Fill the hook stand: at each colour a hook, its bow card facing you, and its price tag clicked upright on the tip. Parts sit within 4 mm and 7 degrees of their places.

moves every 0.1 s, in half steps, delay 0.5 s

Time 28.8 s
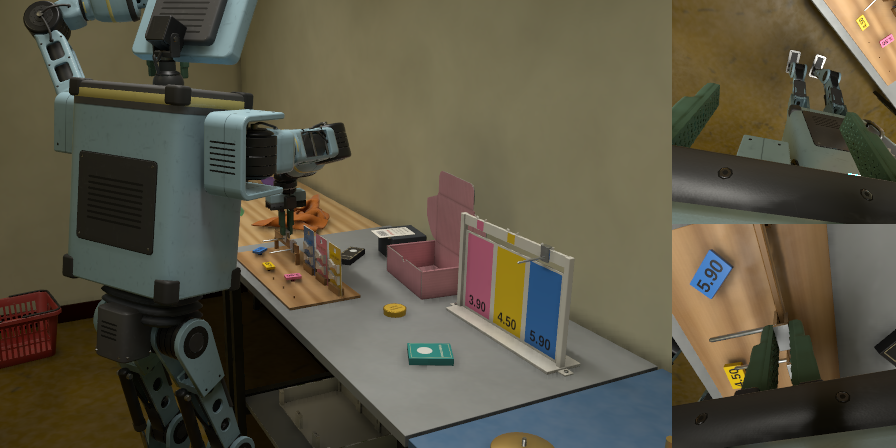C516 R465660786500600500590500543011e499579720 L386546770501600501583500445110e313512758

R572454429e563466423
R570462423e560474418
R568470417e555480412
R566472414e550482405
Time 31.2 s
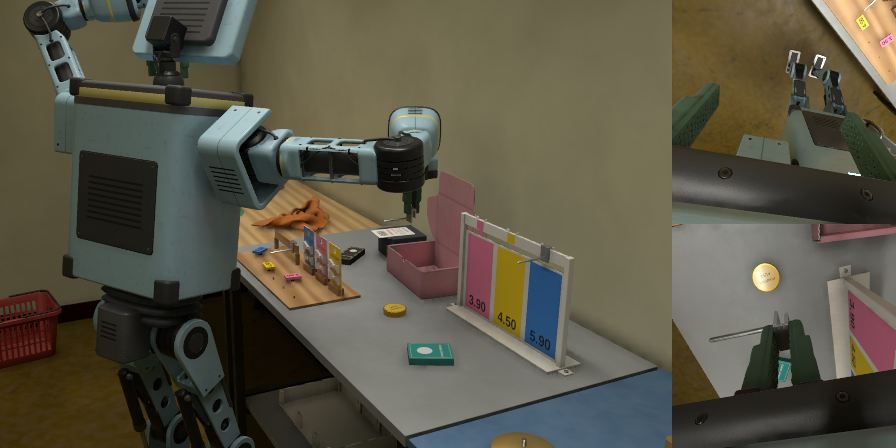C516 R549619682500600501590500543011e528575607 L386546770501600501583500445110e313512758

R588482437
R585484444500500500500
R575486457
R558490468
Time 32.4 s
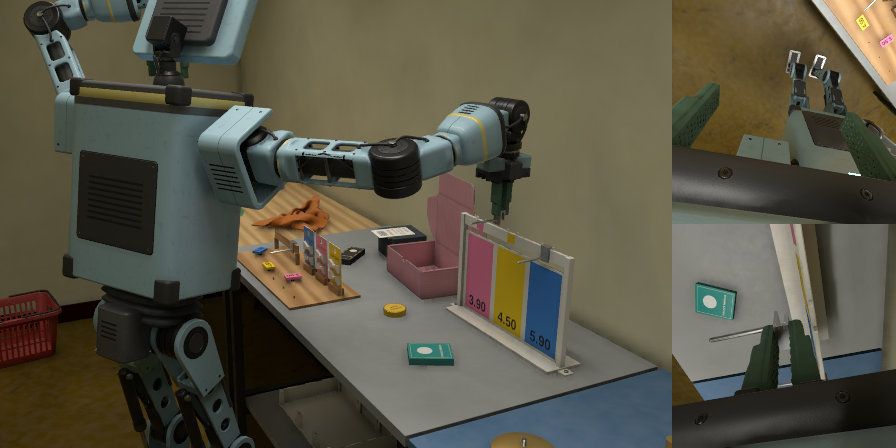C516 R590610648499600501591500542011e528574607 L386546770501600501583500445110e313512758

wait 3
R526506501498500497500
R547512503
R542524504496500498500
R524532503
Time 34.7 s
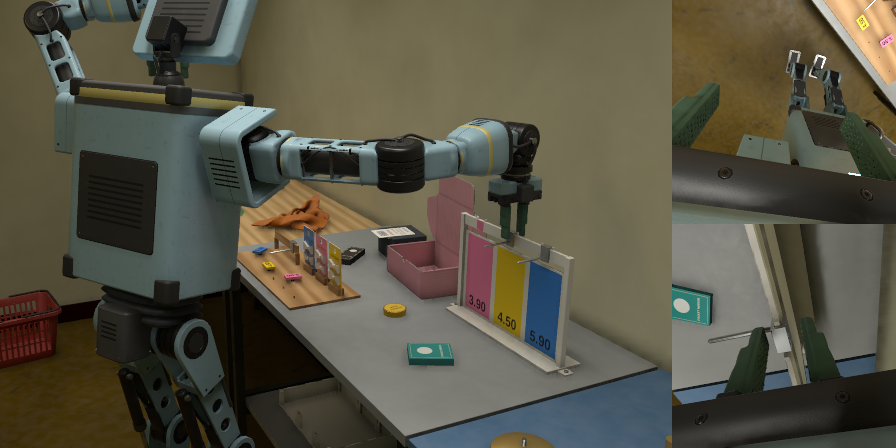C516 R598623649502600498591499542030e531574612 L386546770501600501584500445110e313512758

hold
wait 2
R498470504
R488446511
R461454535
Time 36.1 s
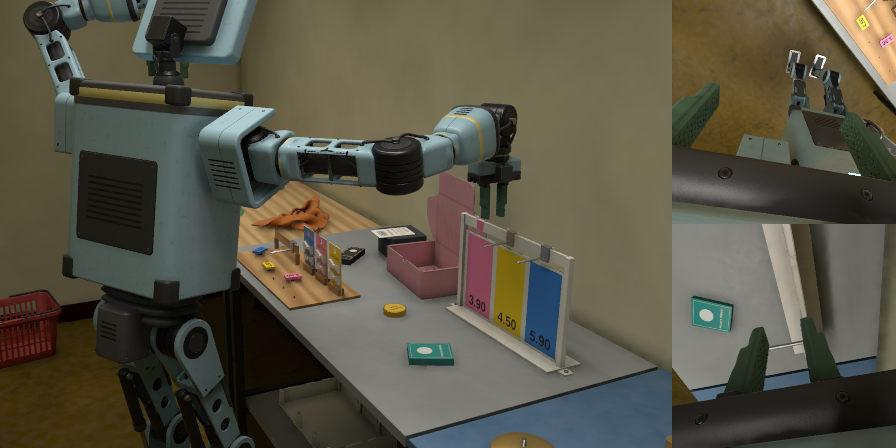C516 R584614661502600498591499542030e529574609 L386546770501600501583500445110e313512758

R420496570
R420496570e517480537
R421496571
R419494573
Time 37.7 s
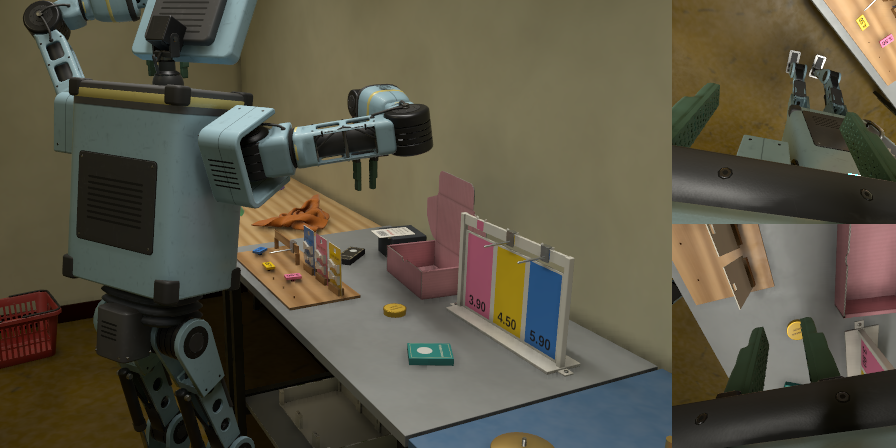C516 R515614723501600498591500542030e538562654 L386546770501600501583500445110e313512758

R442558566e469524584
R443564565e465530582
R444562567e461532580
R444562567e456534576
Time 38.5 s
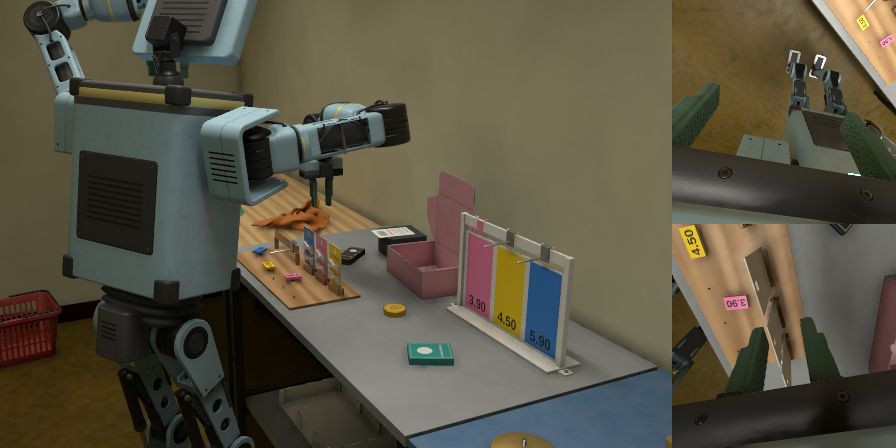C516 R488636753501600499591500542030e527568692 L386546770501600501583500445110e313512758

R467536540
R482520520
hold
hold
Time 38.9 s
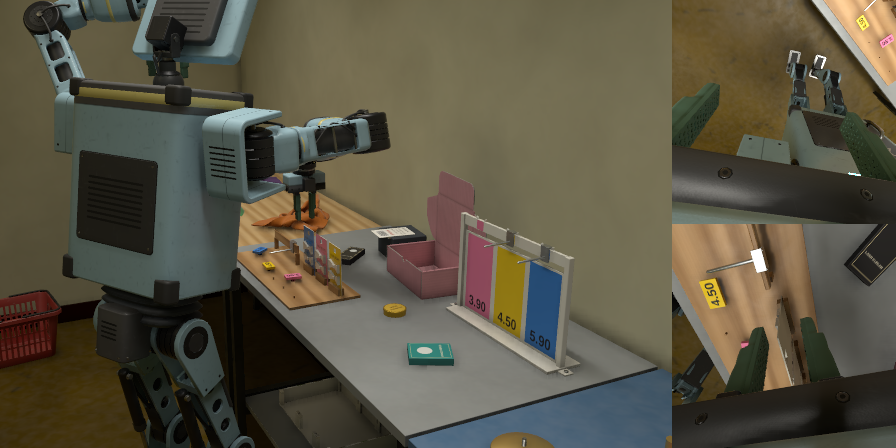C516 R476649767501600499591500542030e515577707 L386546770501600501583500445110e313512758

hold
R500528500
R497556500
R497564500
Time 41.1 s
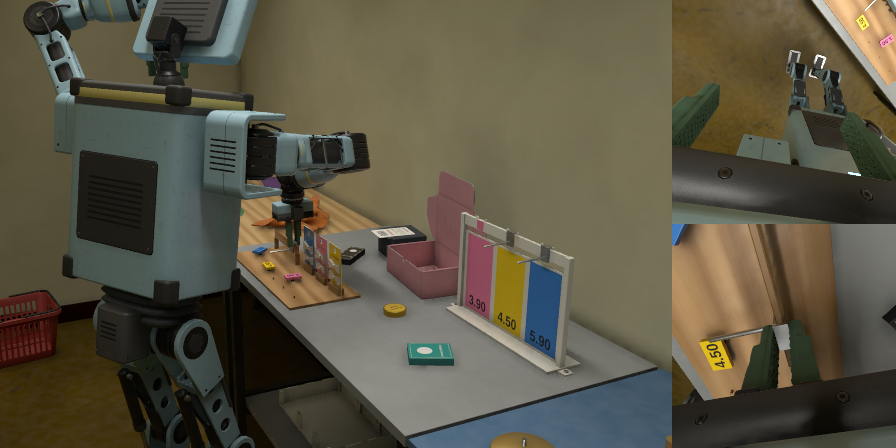C516 R470666773501600500591499542011e509587712 L386546770501600501583500445110e313512758

R558418464e544454449
R559422458e544458444
R561428451e543462437
R565440444e542470428
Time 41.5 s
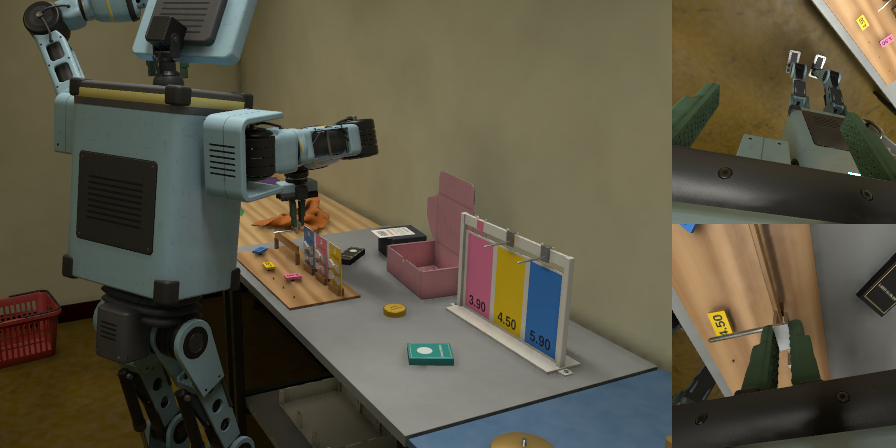C516 R476649770501600501591499542011e516576707 L386546770501600501583500445110e313512758

R568454434e542478421
R566462428e540484412
R566476421e537494407
R567484418e533498402
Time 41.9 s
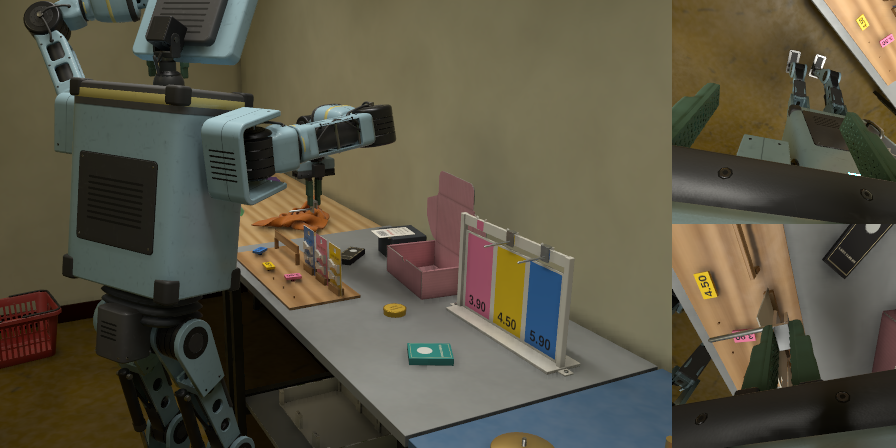C516 R489632761500600501591499542011e525566695 L386546770501600501583500445110e313512758

R567490415e528502401
R566492416e521508402
R567488418e514508399
R566490416e507508399
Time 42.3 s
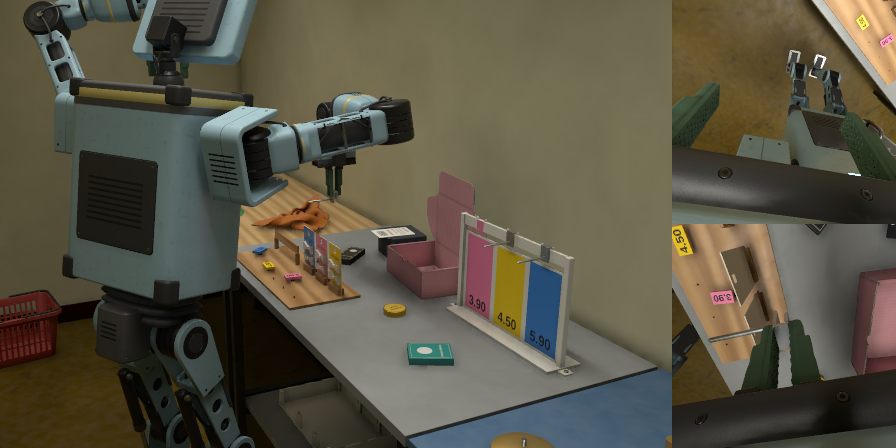C516 R503623746500600501591499542011e534563676 L386546770501600501584500445110e313512758

R564494415498500501500
R567488418
R568490417
R571488420
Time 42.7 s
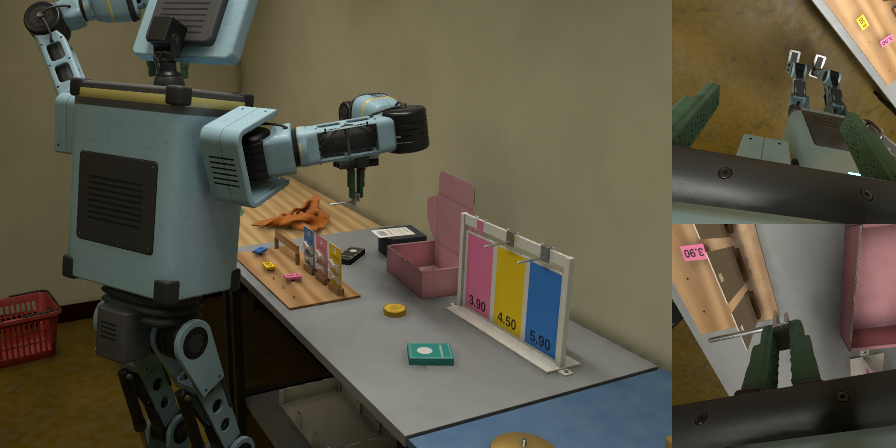C516 R517621728501600501591499542011e538564654 L386546770501600501583500445110e313512758

R573486423
R575486427
R579486431
R581486435
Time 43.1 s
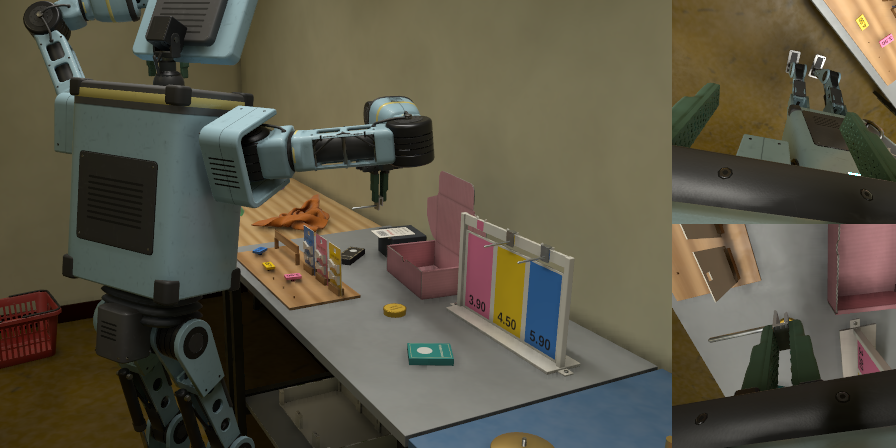C516 R531619710500600501591500542011e537568633 L386546770501600501583500445110e313512758

R586486438
R589484442500500500500
R588482447
R582482454
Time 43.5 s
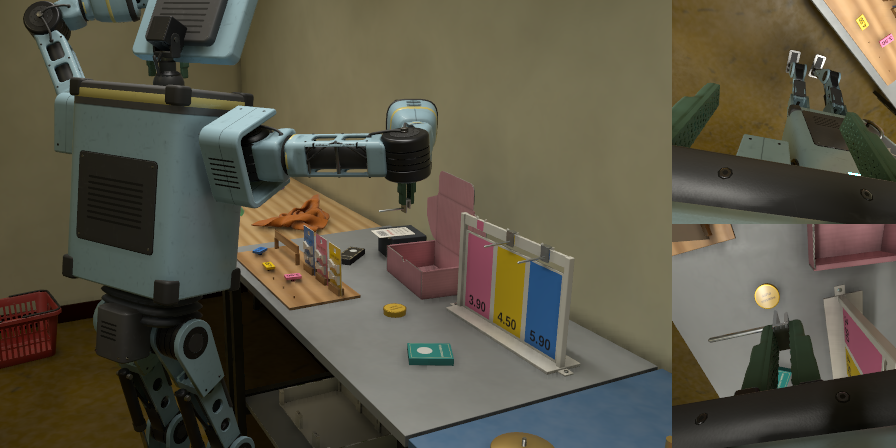C516 R547616694500600501591500542011e534571619 L386546770501600501583500445110e313512758

R570486464
R556490475
R531494488
hold
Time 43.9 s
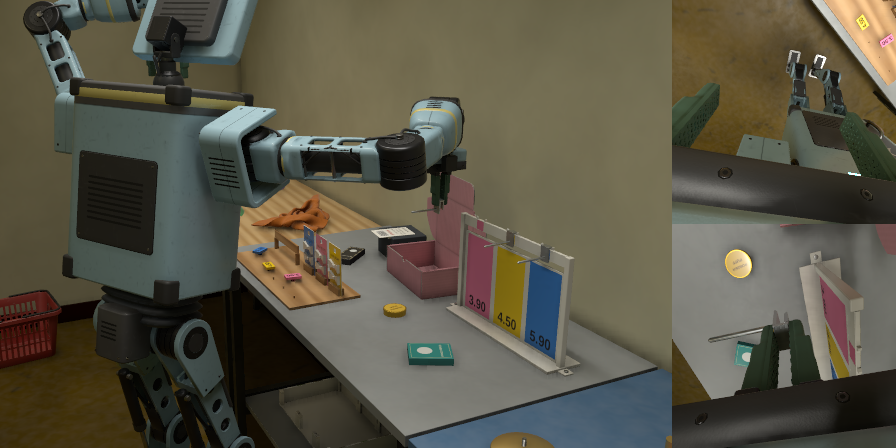C516 R566613680500600501591500542011e532572614 L386546770501600501583500445110e313512758

hold
hold
hold
hold
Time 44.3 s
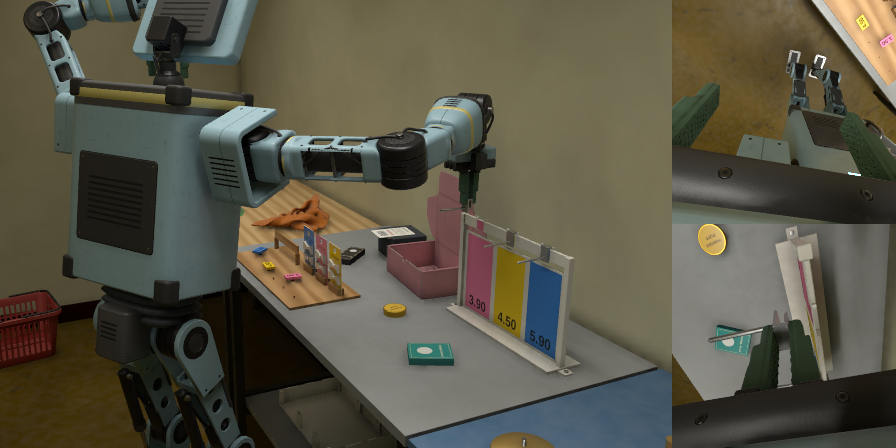C516 R578611674500600500591500542011e532572615 L386546770501600501583500445110e313512758

R526506501
R548514502e510488525
R542524504
R524530503500500497500
R507538500
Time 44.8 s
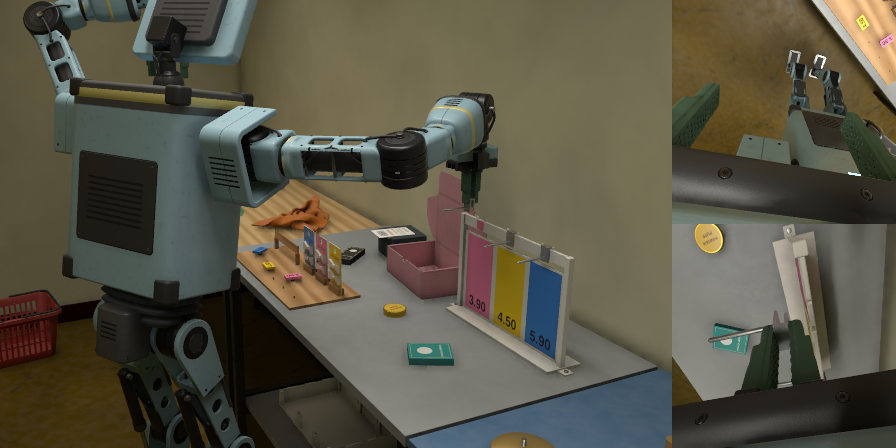C516 R578610674500600500591500542011e532572615 L386546770501600501583500445110e313512758

R502540499
R501536502
R501530502
R501516502
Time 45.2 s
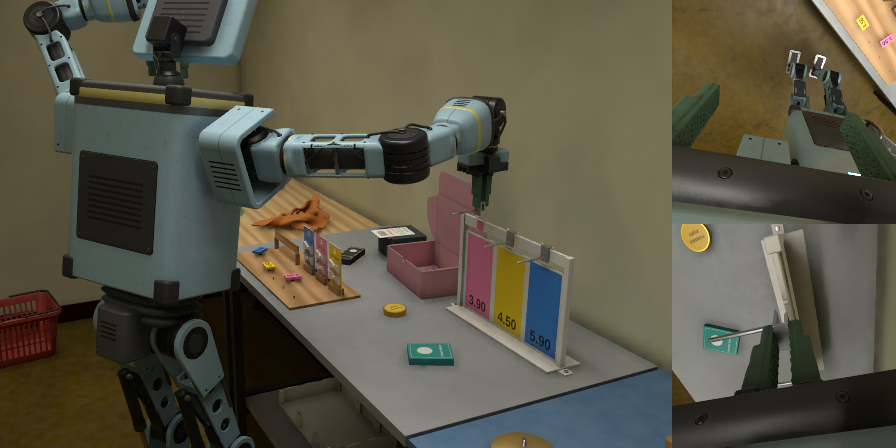C516 R586614675500600500591500542011e534571619 L386546770501600501583500445110e313512758

hold
hold
R501500502500500500519
hold
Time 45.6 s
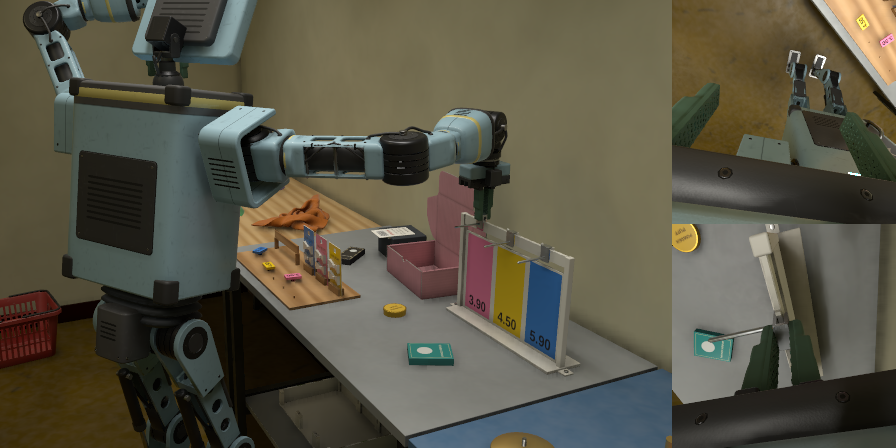C516 R586622675501600500591499542011e534572619 L386546770501600501583500445110e313512758

hold
R500500500
hold
hold
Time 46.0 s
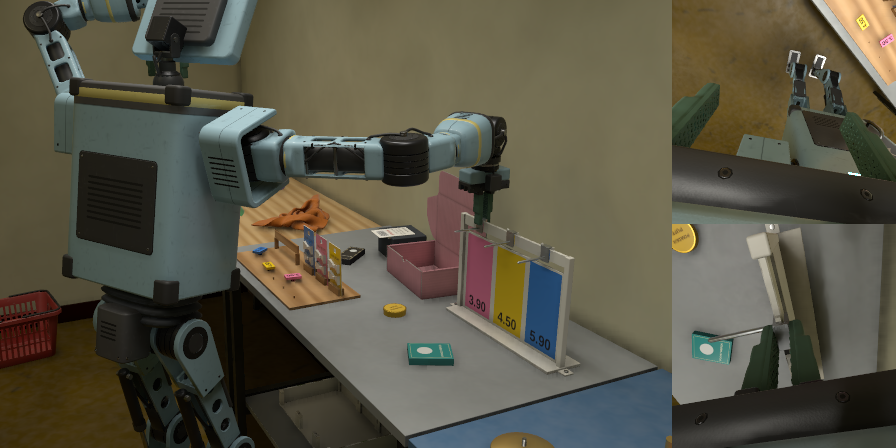C516 R586623675501600500591499542011e534572619 L386546770501600501583500445110e313512758

hold
R496472501
R486448505
R454460515
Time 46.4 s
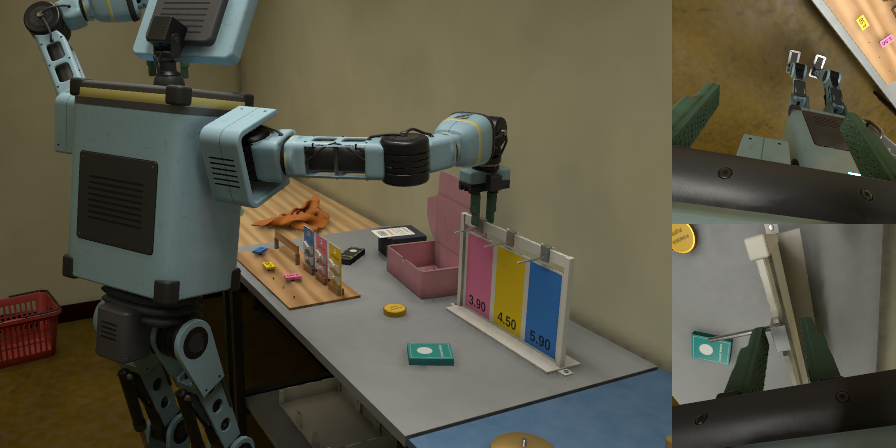C516 R586623675501600500591499542030e534572619 L386546770501600501584500445110e313512758

R421488527
R403504533
R401506534500500500495
R401508534
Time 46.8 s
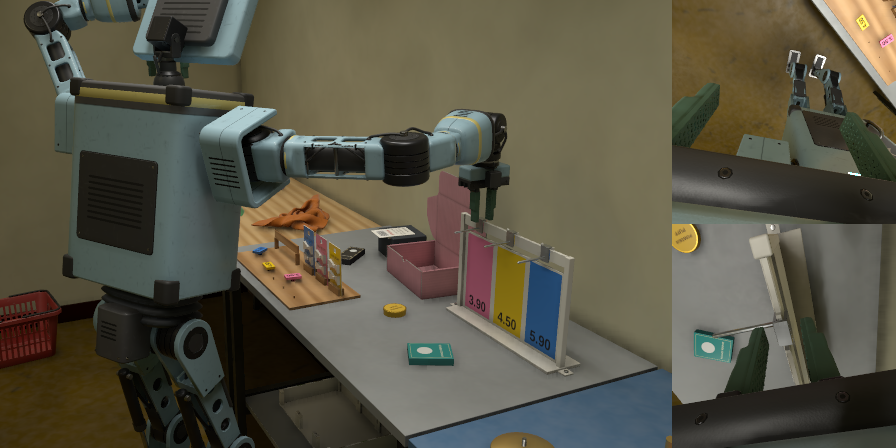C516 R585618675501600500591499542030e534571618 L386546770501600501583500445110e313512758

R400510535
R400510535
R401510536
R401510536
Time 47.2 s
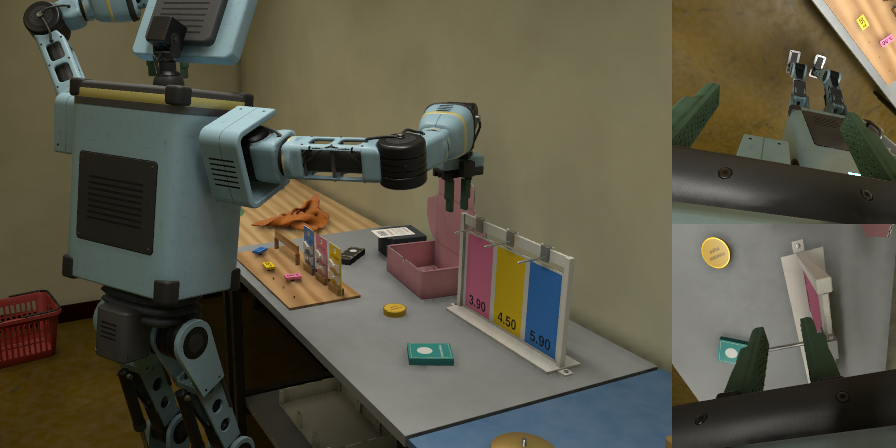C516 R566617682502600500591498542025e532573614 L386546770501600501583500445110e313512758

R402512535498500501500e512488531
R404518537e514484537
R406522540
R410530542
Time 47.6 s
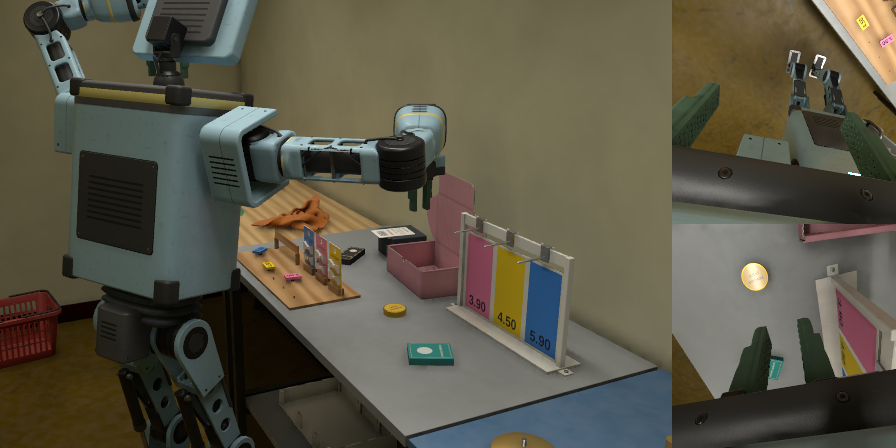C516 R545619689502600500591498542025e532573614 L386546770501600501583500445110e313512758

R414536544
R415542546
R418548546e514496586
R425550546e510498589
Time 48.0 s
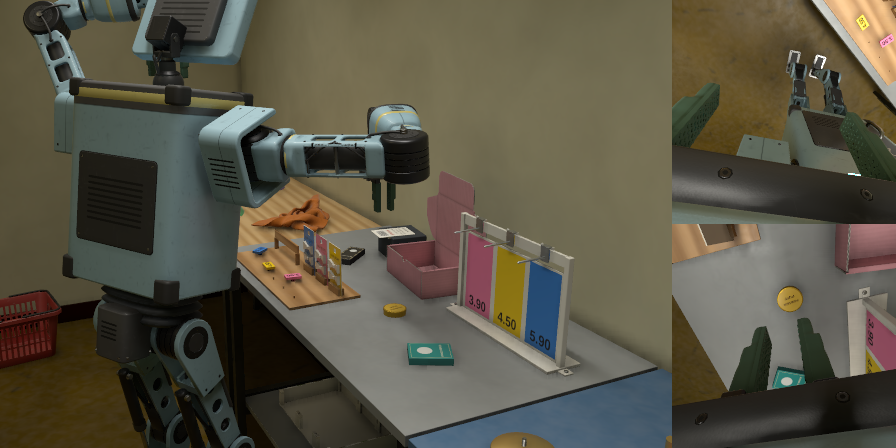C516 R524622698501600500591499542025e535570622 L386546770501600501583500445110e313512758

R431550544e505506590
R442544536e500510576
R457534529
R477516516
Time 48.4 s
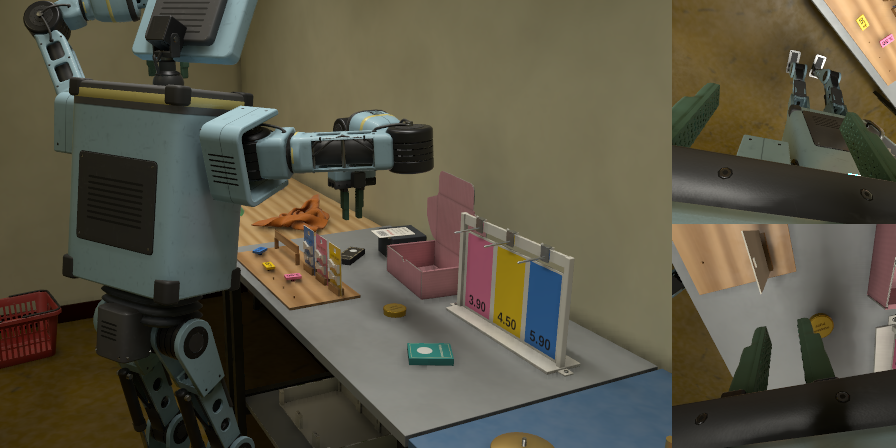C516 R506631707501600499591500542025e538569639 L386546770501600501583500445110e313512758

hold
R500500500
hold
hold
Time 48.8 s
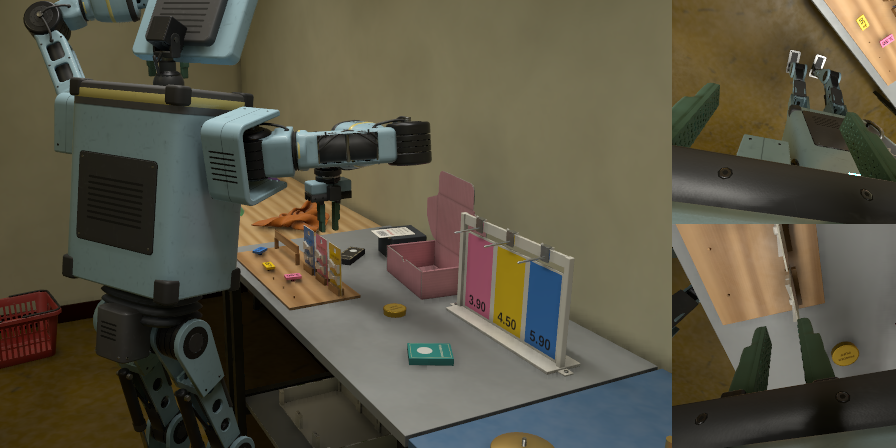C516 R493640715501600499591500542025e539571656 L386546770501600501583500445110e313512758

hold
R515514507502500499500
R525530514
R523542511500500497500
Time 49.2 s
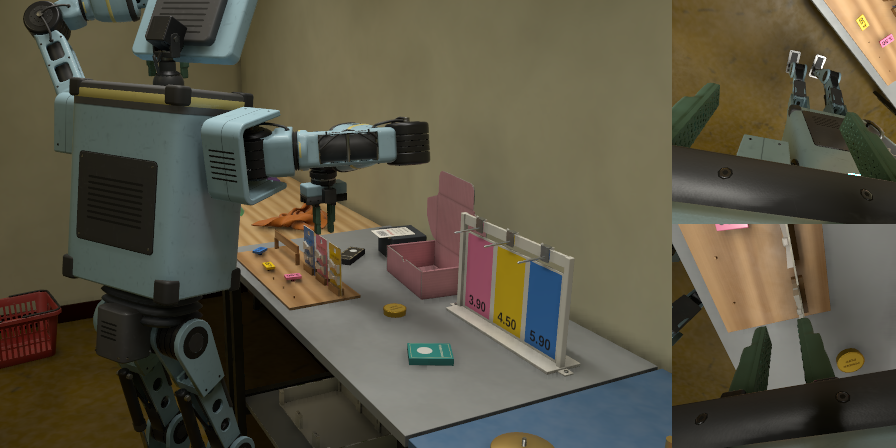C516 R492641716500600500591500542025e539571657 L386546770501600501583500445110e313512758

R515546507
R508544504
R502538503
R500522500
hold
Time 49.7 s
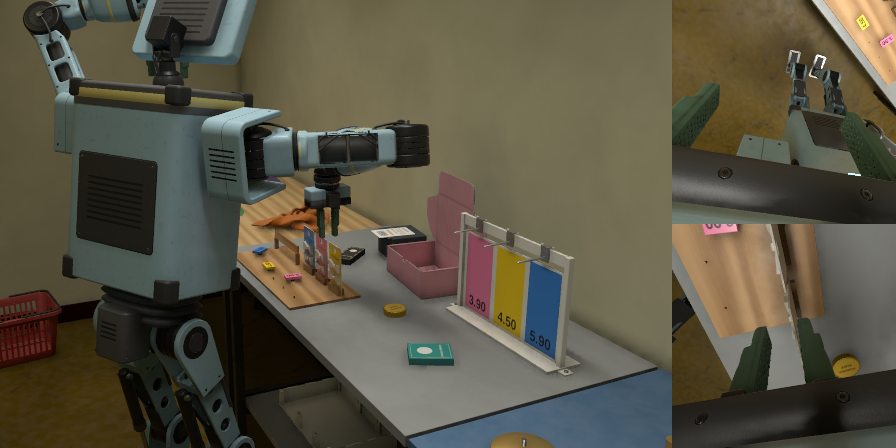C516 R496646718501600500591499542025e539574657 L386546770501600501583500445110e313512758

R500500500
hold
R500500500500500500474
hold
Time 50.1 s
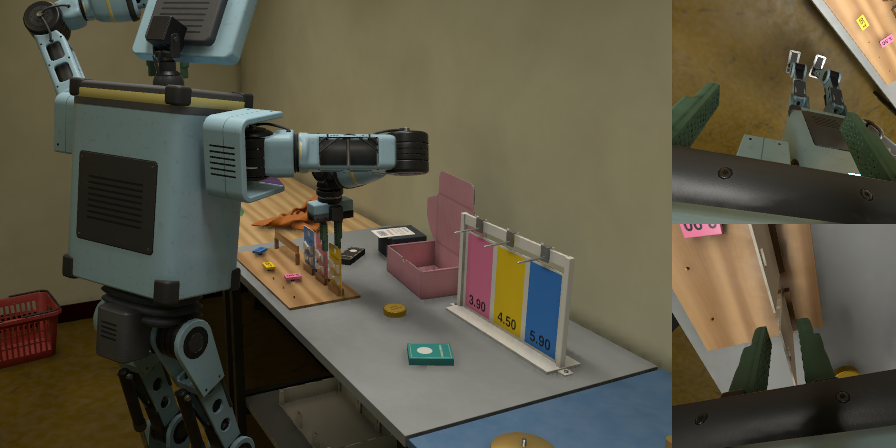C516 R497654719502600500591498542025e539578659 L386546770501600501583500445110e313512758

hold
hold
hold
hold
R500470500
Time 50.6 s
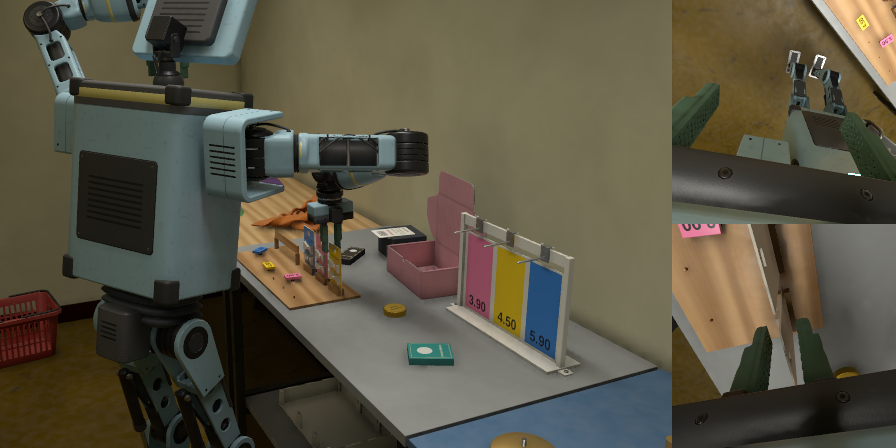C516 R497654719502600500591498542010e539578658 L386546770501600501583500445110e313512758

R499438498e501468492
R500416497e501456487
R507412493
R532432470
R558460444
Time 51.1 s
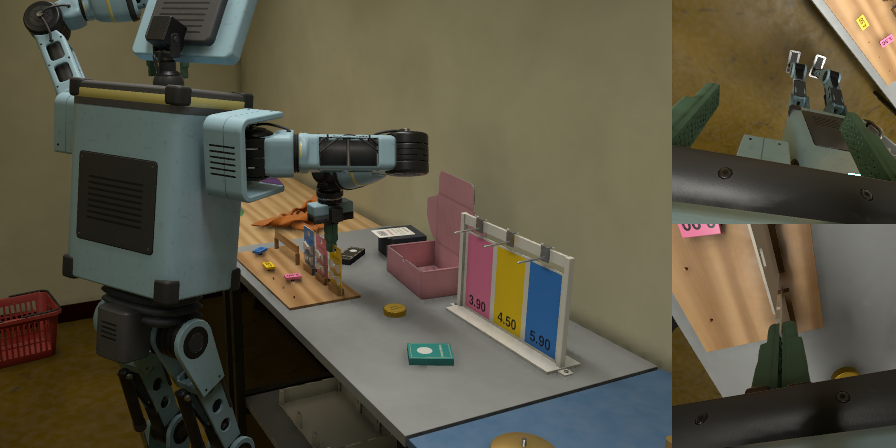C516 R497654718502600500591498542000e539577658 L386546770501600501583500445110e313512758

R574480428498500501500
R575486427
R576488428
R576488428
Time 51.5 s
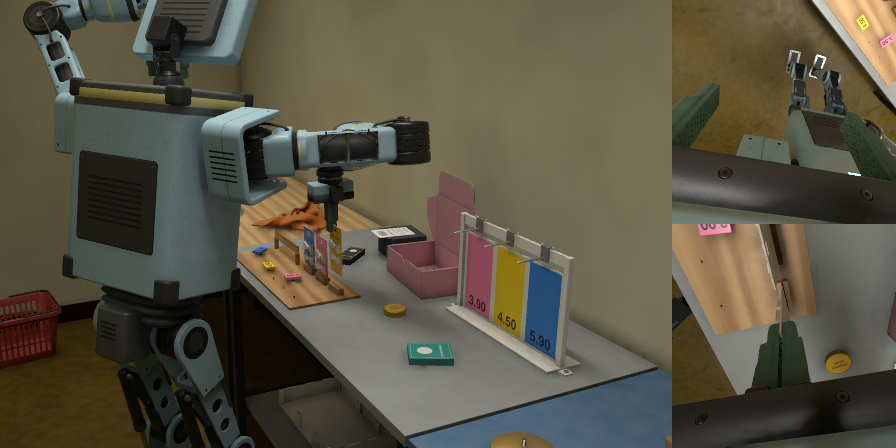C516 R498636717502600501591498542000e539569651 L386546770501600501584500445110e313512758

R576490428497500500500
R576490428
R576490428
R575488427
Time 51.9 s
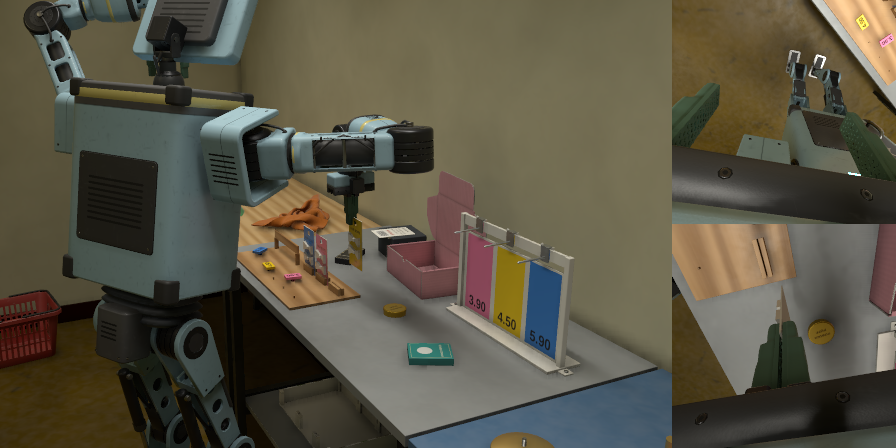C516 R514632702502600500591498542000e536572627 L386546770501600501583500445110e313512758

R575488427498500501500
R576488428e470516455
R576490428e474516464
R575490429e476514470
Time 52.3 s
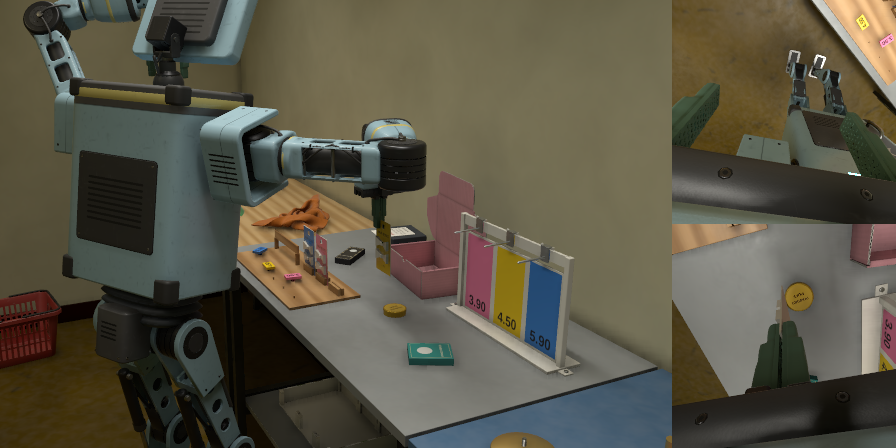C516 R530629687502600500591499542000e529575608 L386546770501600501583500445110e313512758

R575486429e480508475
R574492428e486508483
R576488431e489504488
R571490434e498502497
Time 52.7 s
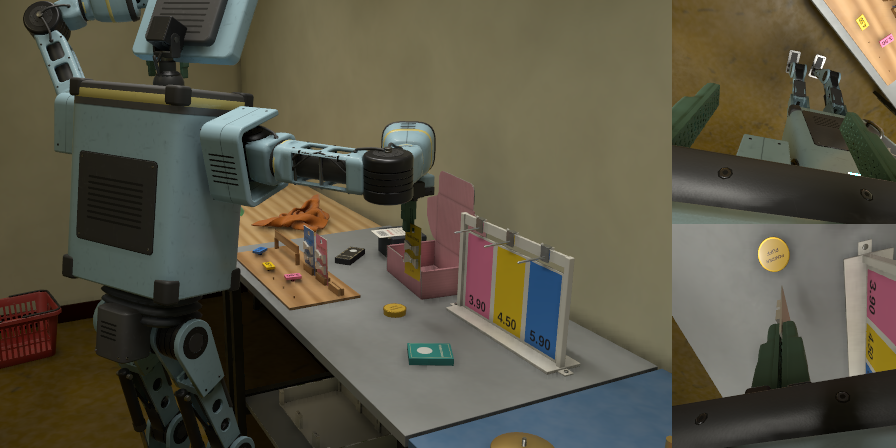C516 R546627671501600499591500542000e522578598 L386546770501600501583500445110e314512758

R558492444
R544490459499502498500
R523498477
hold
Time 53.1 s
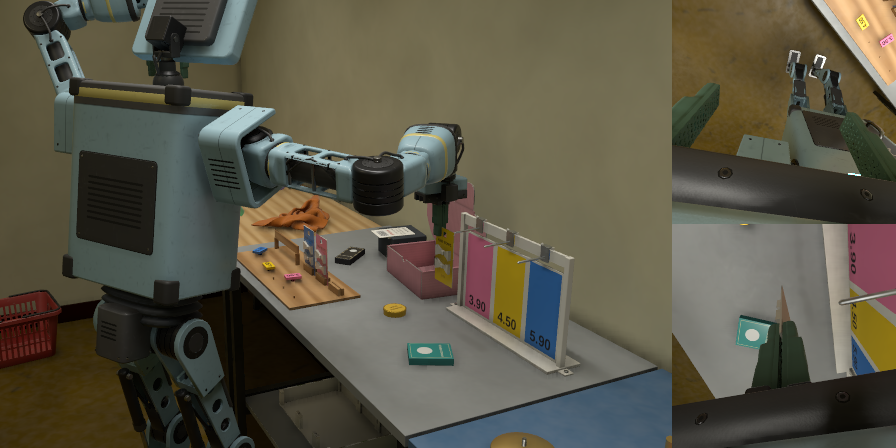C516 R563624655501600499591499543000e518580594 L386546770501600501583500445110e313512758

hold
R500500500
R500504500
R502518503
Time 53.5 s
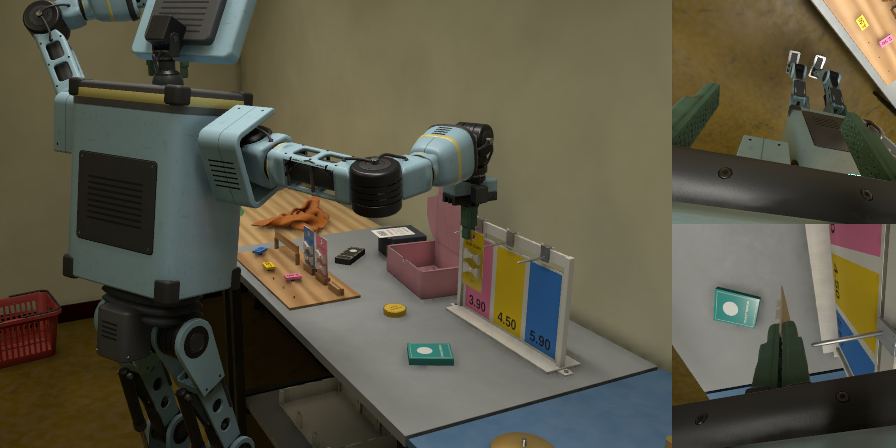C516 R574623644501600498591500542000e518580593 L386546770501600501583500445110e313512758

R507532507502500499500
R514528510
R517514510
R520502510502498499500
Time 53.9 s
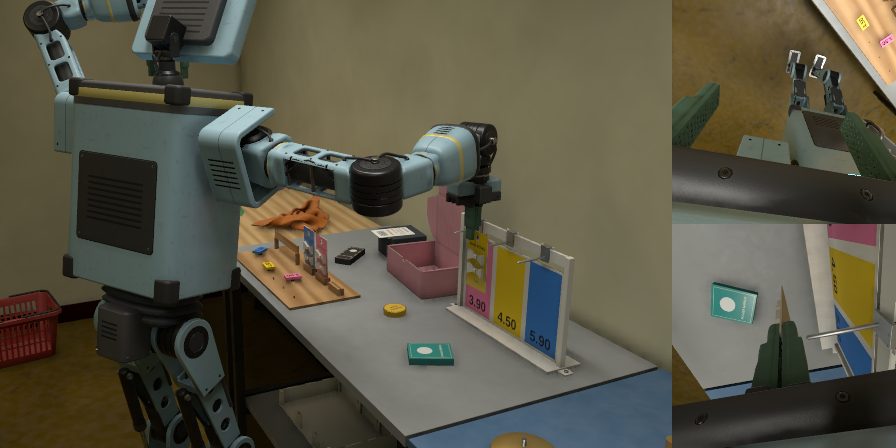C516 R574623644501600498591500542000e518580593 L386546770501600501583500445110e313512758

R521500512
R527500513
R530502515
R534502517
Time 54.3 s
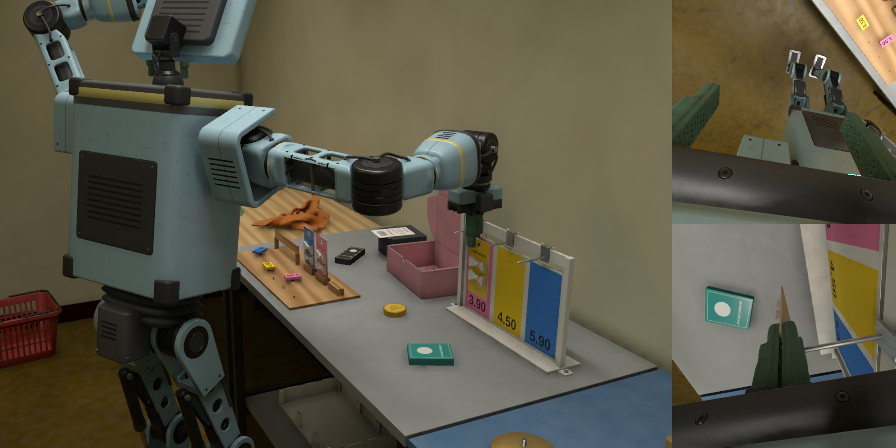C516 R576628645502600499591499542000e519579595 L386546770501600501583500445110e313512758

R533502516
R520500510
R507500503
hold
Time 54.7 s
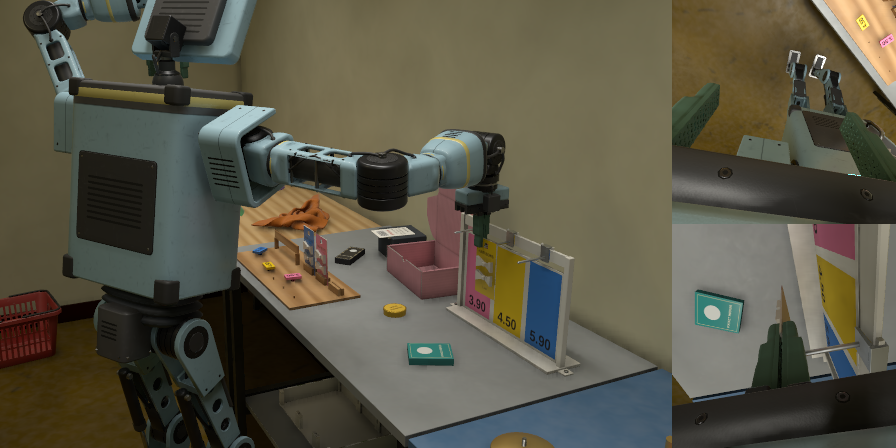C516 R581628648502600499590498543000e523577599 L386546770501600501583500445110e313512758

hold
R500500500500502500518
hold
hold
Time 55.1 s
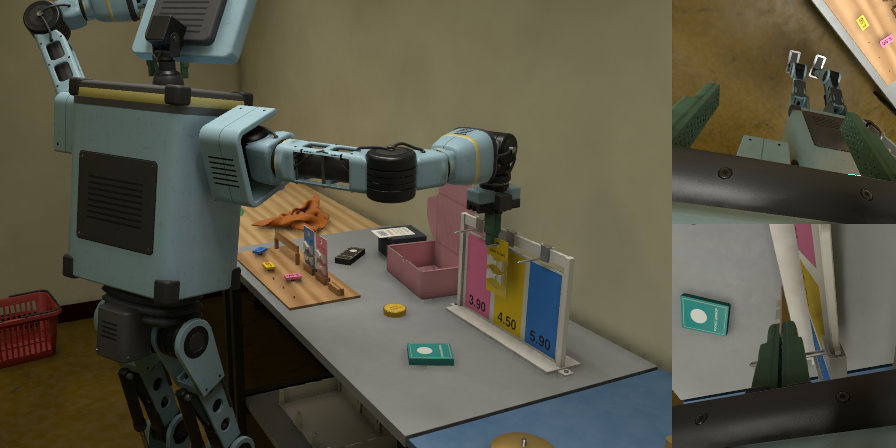C516 R587628651502600499590499543000e526576603 L386546770501600501583500445110e313512758

hold
hold
hold
R498468501
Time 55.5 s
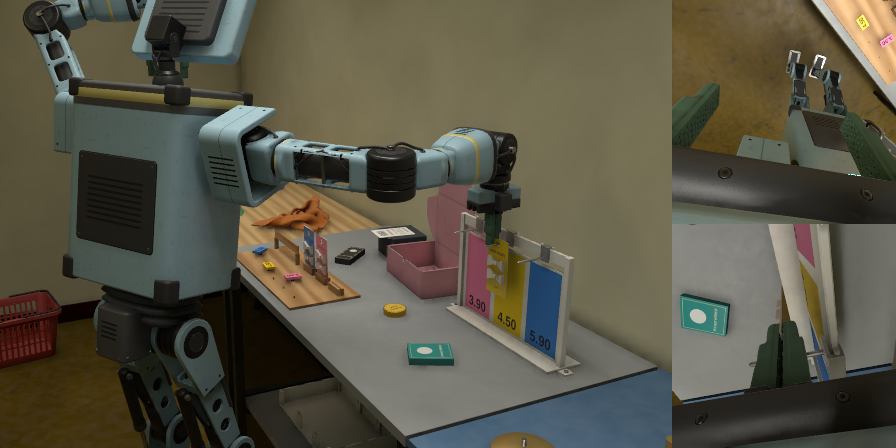C516 R587628650502600499591498542016e526576603 L386546770501600501583500445110e313512758

R492440506
R467448529
R439474556
R422492570
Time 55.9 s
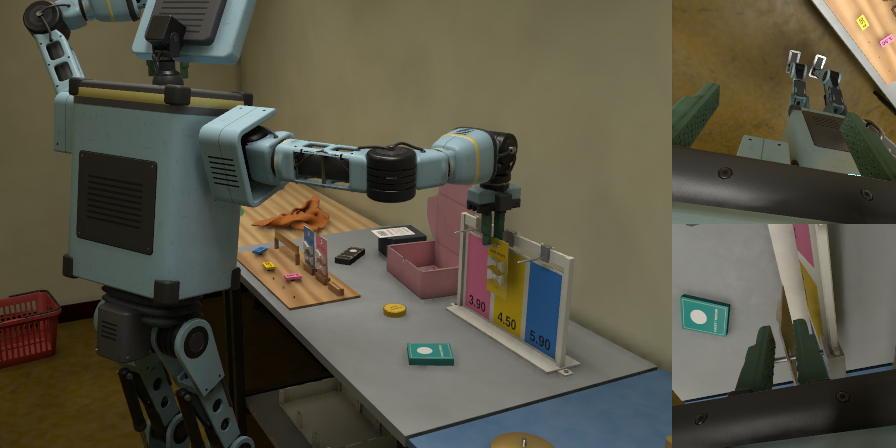C516 R587628650502600499591498542018e526576603 L386546770501600501583500445110e313512758

R419502573500498503507
R416508572
R415514570500500500500
R414518569
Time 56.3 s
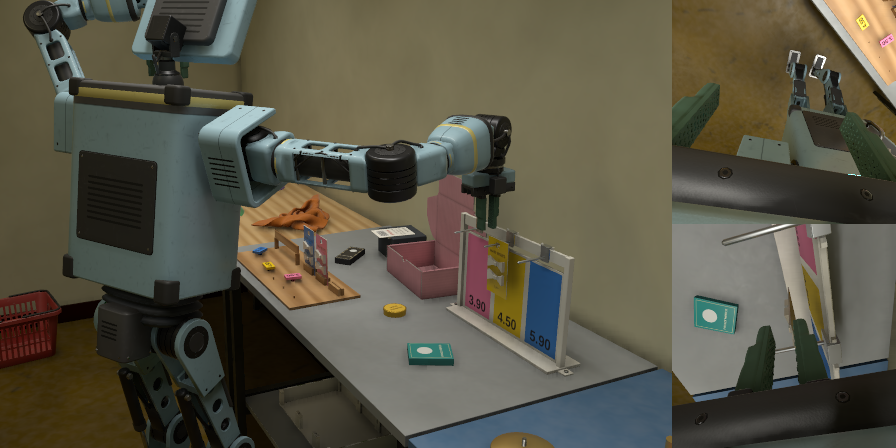C516 R580619657502600499591498542018e526576603 L386546770501600501583500445110e313512758

R414522569501500502500
R414522569
R416522568
R414522566
